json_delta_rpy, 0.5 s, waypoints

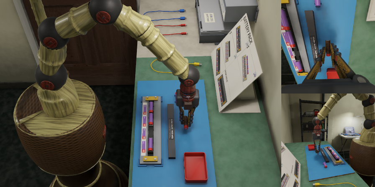R 583 1 75, -1 0 -100, 100 6 -1, 17. Camera 557 -970 1320, -11 67 -74, 99 10 -6

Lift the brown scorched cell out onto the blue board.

{"arm": {"position": {"x": 5.2, "y": 0.9, "z": -33.9}, "rotation": {"roll": 0.5, "pitch": -0.5, "yaw": 0.0}, "grip": 0.23}}
